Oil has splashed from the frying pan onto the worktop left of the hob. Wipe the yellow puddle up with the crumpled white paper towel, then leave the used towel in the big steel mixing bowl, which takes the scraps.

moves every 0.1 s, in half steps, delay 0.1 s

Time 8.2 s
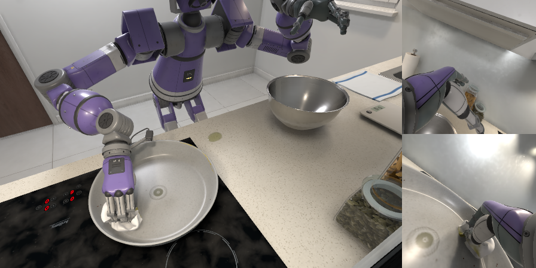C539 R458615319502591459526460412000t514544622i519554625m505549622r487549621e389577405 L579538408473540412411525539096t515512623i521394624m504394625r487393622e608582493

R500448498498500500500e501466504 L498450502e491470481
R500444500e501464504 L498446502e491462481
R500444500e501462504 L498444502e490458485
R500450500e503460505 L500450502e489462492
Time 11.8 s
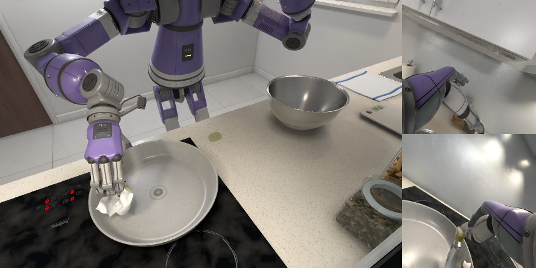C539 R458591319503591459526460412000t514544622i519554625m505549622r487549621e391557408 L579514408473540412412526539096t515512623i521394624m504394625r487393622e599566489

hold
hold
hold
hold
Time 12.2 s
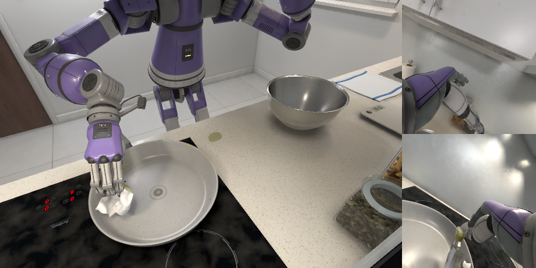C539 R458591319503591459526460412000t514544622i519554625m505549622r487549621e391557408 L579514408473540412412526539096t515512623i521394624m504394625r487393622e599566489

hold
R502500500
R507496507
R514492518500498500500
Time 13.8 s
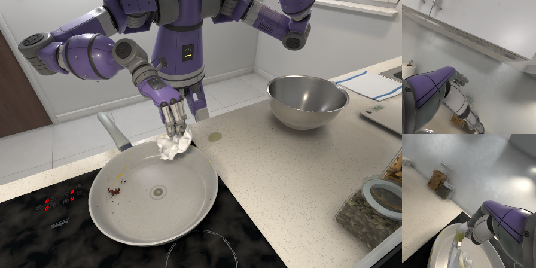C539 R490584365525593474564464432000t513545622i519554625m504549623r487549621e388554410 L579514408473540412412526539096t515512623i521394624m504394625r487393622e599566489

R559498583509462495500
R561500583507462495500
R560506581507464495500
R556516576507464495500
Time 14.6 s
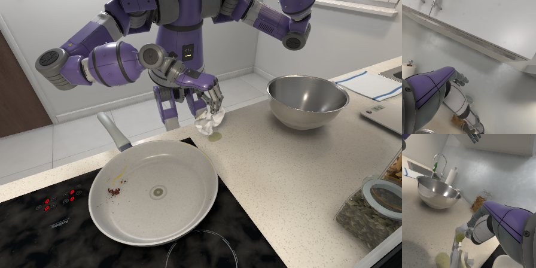C539 R512593396537593499588464468000t513545622i519554625m504549623r487549621e399566407 L579514408473540412412526539096t515512623i521394624m504394625r487393622e599566489

R517582525504484499500
R512574518502488498500
R507562509
R501552504
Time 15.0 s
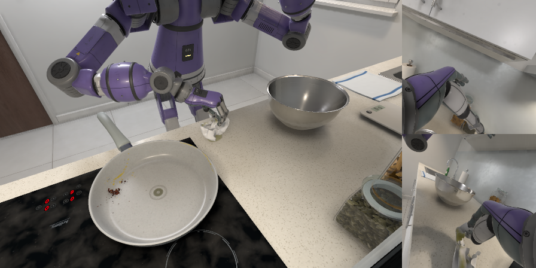C539 R516609401539592505590463476000t513545622i519554625m504549623r487549621e401572409 L579514408473540412412526539096t515512623i521394624m504394625r487393622e599566489

R500536502
R500520500
R500508500
R500504500
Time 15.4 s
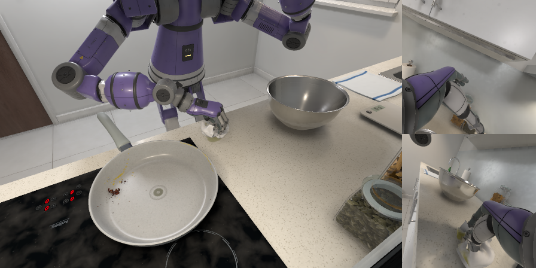C539 R516616402539592505590463476000t513545622i519554625m504549623r487549621e401575410 L579514408473539412412526539096t515512623i521394624m504394625r487393622e599566489

hold
hold
hold
R500504500
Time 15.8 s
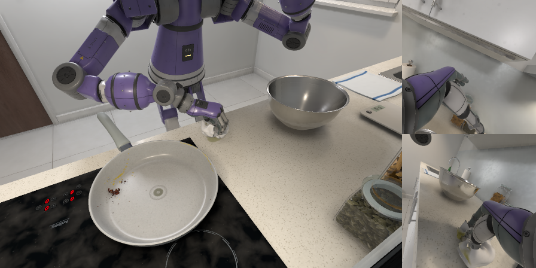C539 R516616402539592505590463476000t513545622i519554625m504549623r487549621e401575410 L579514408473539412412526539096t515512623i521394624m504394625r487393622e599566489

R500510500
R500512500
R500512500
R500512500
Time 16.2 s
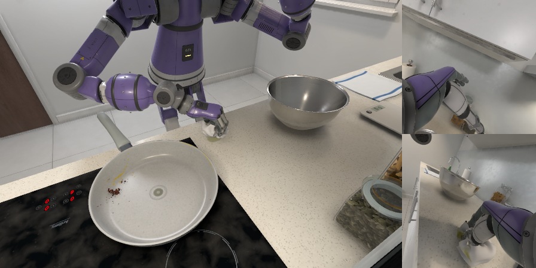C539 R516618402539592505590463476000t513545622i519554625m504549623r487549621e401575411 L579514408473540412412526539096t515512623i521394624m504394625r487393622e599566489

R500512500
R500512500
R500500500
hold
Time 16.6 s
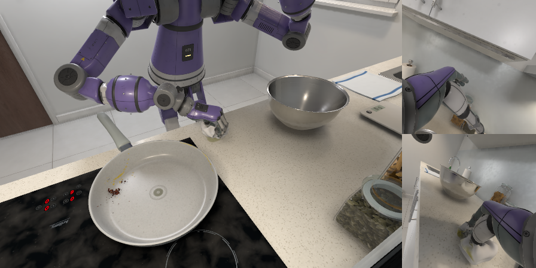C539 R516619402539592504590463476000t513545622i519554625m504549623r487548621e402576411 L579514409473539412412526539096t515512623i521394624m504394625r487393622e599566489

hold
hold
hold
hold
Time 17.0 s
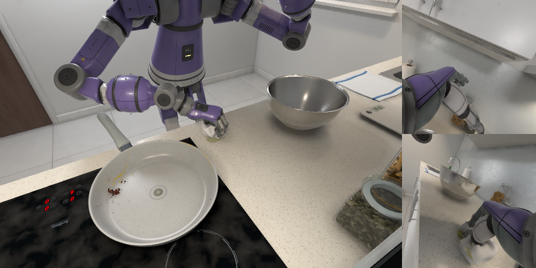C539 R516619402539592505590463476000t513545622i519554625m504549623r487548621e402576411 L579514408473539412412526539096t515512623i521394624m504394625r487393622e599566489

hold
hold
hold
hold
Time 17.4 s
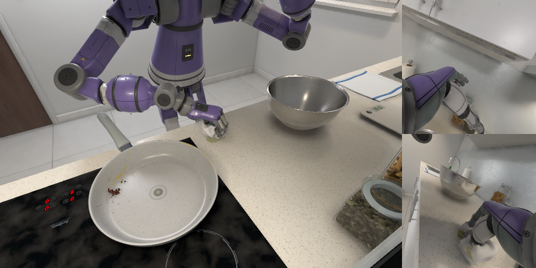C539 R516619402539592505590463476000t513545622i519554625m504549623r487548621e402576411 L579514408473539412412526539096t515512623i521394624m504394625r487393622e599566489

hold
R502500498500498500500
R504500501
R507500509500498500500
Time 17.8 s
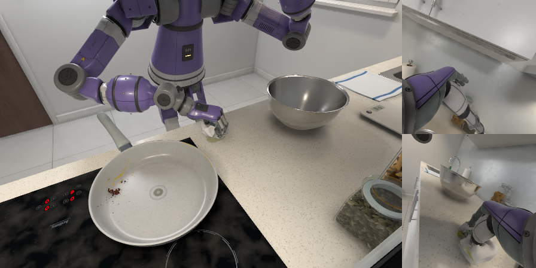C539 R516619402539592505590463477000t513545622i519554625m504549623r487548621e402576411 L579514408473539412412526539096t515512623i521394624m504394625r487393622e599566489

R507500521
R497500520
R485500510
R473502494
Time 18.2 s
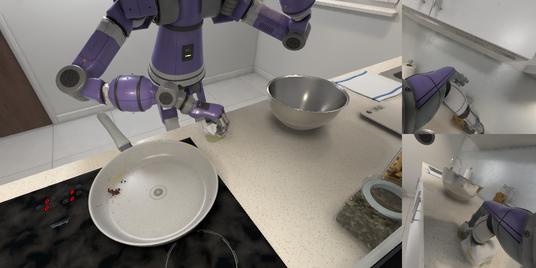C539 R516619405539592505590463477000t513545622i519554625m504549623r487549621e401576412 L580514408473539412412526539096t515512623i521394624m504394625r487393622e599566489

R466500481
R466500471
R474502466e485454480
R488502468e497462475
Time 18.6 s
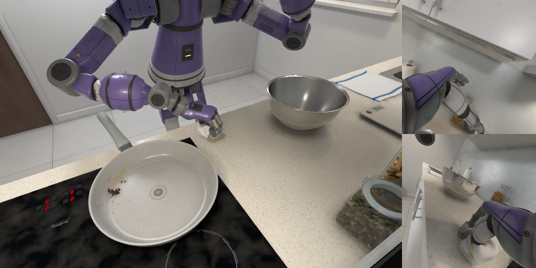C539 R510619401539592505590463477000t513545622i519554625m504549623r487549621e397569410 L579514408473539412412526539096t515512623i521394624m504394625r487393622e599566489

R503500476e509480481
R519500493e518500486
R529500508e523516491
R533502521
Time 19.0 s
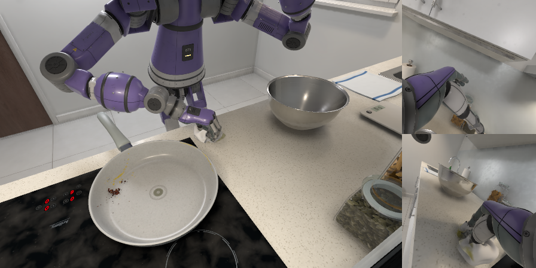C539 R511619397539592505590463477000t513545622i519554625m504549623r487548621e400567407 L579514408473539412412526539096t515512623i521394624m504394625r487393622e599566489

R532500529
R522500531
R510500528
R496500518
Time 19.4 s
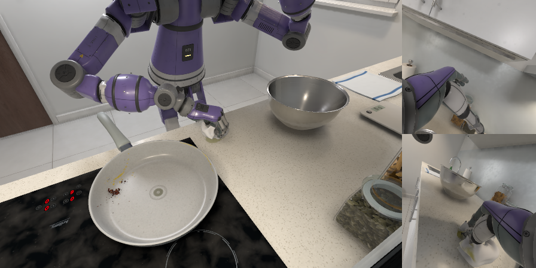C539 R517619403538592505590464477000t513545622i519554625m504549623r487548621e403573408 L579514408473540412412525539096t515512623i521394624m504394625r487393622e599566489

R485500506
R475500493
R472502482
R475500476
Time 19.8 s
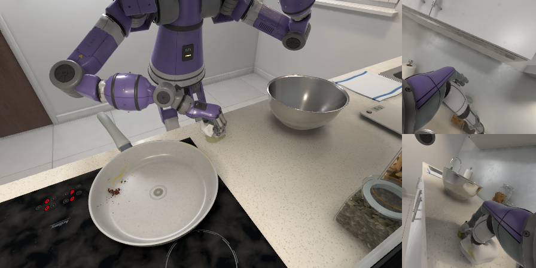C539 R513619403539592505590463477000t513545622i519554625m504549623r487549621e399570409 L579514408473539412412526539096t515512623i521394624m504394625r487393622e599566489

R481500475
R493500479
R504502486
R513500496
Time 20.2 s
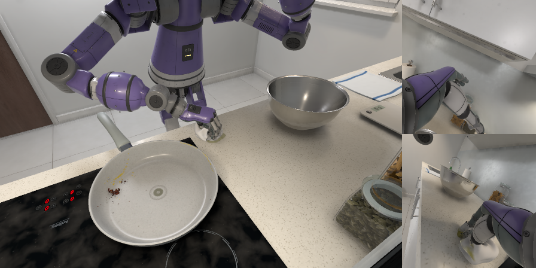C539 R510619399539592505590463477000t513545622i519554625m504549623r487549621e398567408 L579514408473539412412526539096t515512623i521394624m504394625r487393622e599566489

R520500505
R524500513
R526500520
R519500525
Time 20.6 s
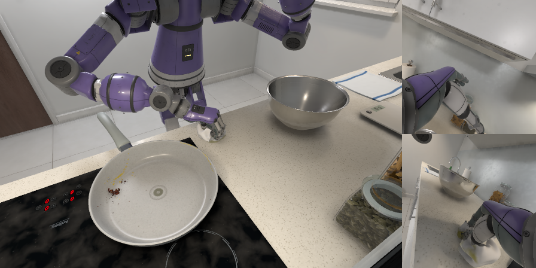C539 R514619400539592505590464477000t513545622i519554625m504549623r487548621e401571408 L579514408473540412412526539096t515512623i521394624m504394625r487393622e599566489

R509500521
R498502516
R489500509
R478500497
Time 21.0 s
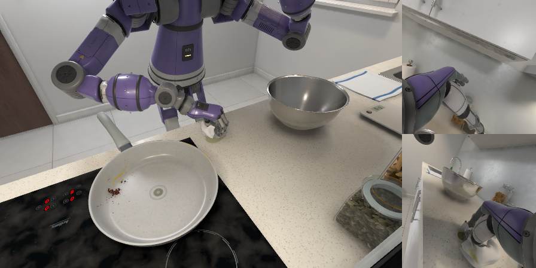C539 R516619404539592505590463477000t513545622i519554625m504549623r487549622e401573409 L579514408473539412412526539096t515512623i521394624m504394625r487393622e599566489

R472500484r500499500
R471500474
R476500470
R488502472
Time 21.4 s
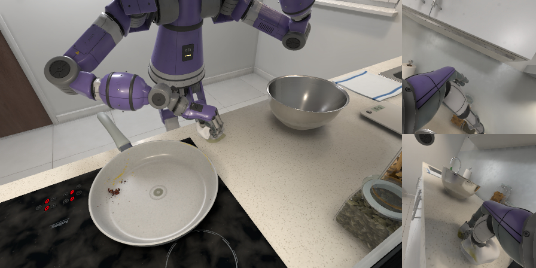C539 R510619400539592505590463477000t513545622i519554625m504549623r487548622e397567409 L579514408473539412412526539096t515512623i521394624m504394625r487393622e599566489

R501502478e506482485
R517500492e516496484
R528500504
R535502521
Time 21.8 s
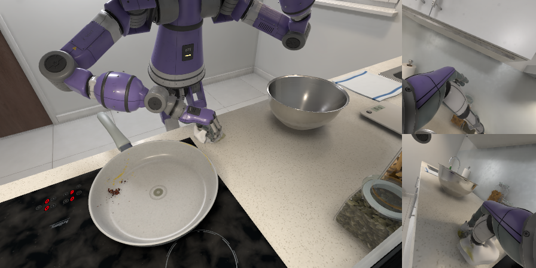C539 R512619397539592505590463477000t513545622i519554625m504549623r487547621e400566406 L579514408473540412412526539096t515512623i521394624m504394625r487393622e599566489

R534500531
R525500536
R512500530
R495502520
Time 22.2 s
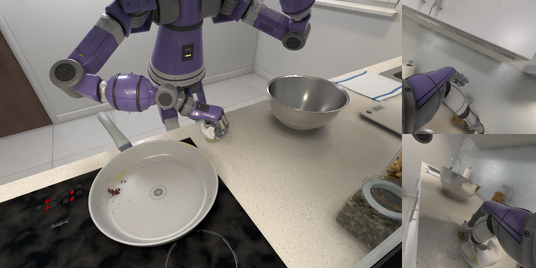C539 R517619403538592505590464477000t513545622i519554625m504549623r487548621e403572407 L579514408473540412412525539096t515512623i521394624m504394625r487393622e599566489

R483502508
R471500492
R465500479
R468502471
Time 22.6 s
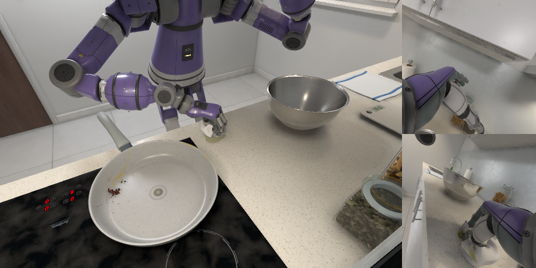C539 R513619404539592505590463477000t513545622i519554625m504549623r487548622e399569408 L579514409473539412412526539096t515512623i521394624m504394625r487393622e599566489

R478502469
R491500475
R504500482
R517502496
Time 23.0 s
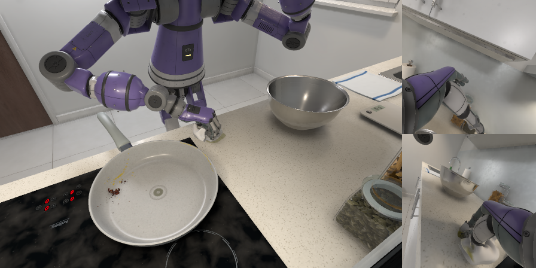C539 R510619398539592505590463477000t513545622i519554625m504549623r487548621e398565407 L579514408473539412412526539096t515512623i521394624m504394625r487393622e599566489

R525500506
R526500516
R525500524
R517500525
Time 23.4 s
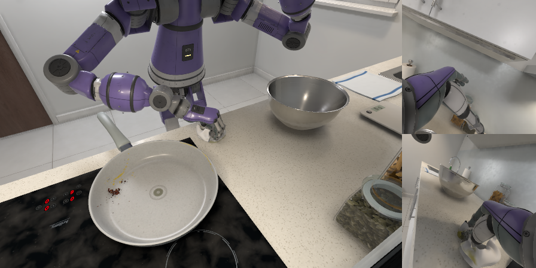C539 R514619400538592505590464477000t513545622i519554625m504549623r487547621e401569407 L579514408473540412412526539096t515512623i521394624m504394625r487393622e599566489

R509500521
R498500514
R489502507
R480502495
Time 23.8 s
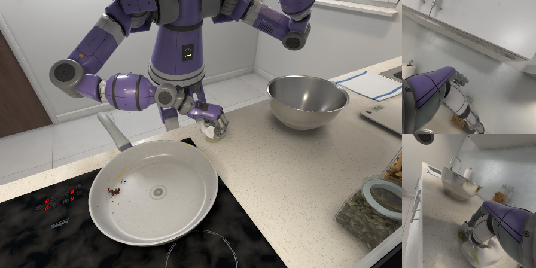C539 R515619403539592505590463477000t513545622i519554625m504549623r487548622e401571408 L579514408473539412412526539096t515512623i521394624m504394625r487393622e599566489

R476502487
R475502478
R479500475
R491500477
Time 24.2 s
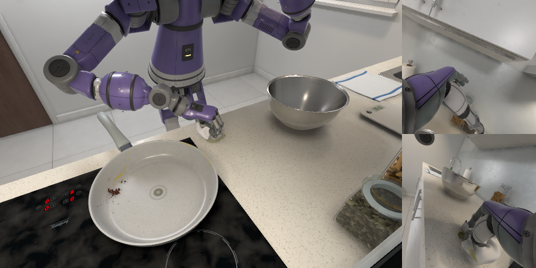C539 R511619401539592505590463477000t513545622i519554625m504550623r487548622e398566408 L579514409473539412412526539096t515512623i521394624m504394625r487393622e599566489

R500500482
R513502494
R524500503
R530500516
